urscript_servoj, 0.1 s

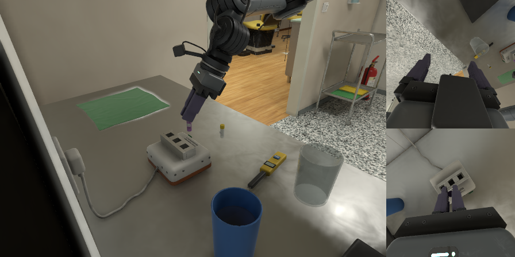R joints 31 59 -30 90 -64 -43 -67, 566 -485 158, 46 -20 -86, -40 -92 0, 13. L joints 114 20 -98 127 -66 16 -122, 323 1 335, -2 -17 -98, 62 -78 12, 94. Torso joints 674. Base. Camera 862 -25 441, -48 -71 -51, -81 58 -5
servoj([0.5413, 1.0319, -0.5214, 1.5740, -1.1211, -0.7426, -1.1682]) # right
rq_move(221) # right
servoj([1.9980, 0.3557, -1.7191, 2.2158, -1.1505, 0.2870, -2.1239]) # left
rq_move(0) # left
set_torso([0.674])
set_base([0.000, 0.000, 0.0000])

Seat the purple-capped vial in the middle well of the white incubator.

servoj([0.5721, 1.0100, -0.5313, 1.5168, -1.1083, -0.7415, -1.2067]) # right
rq_move(229) # right
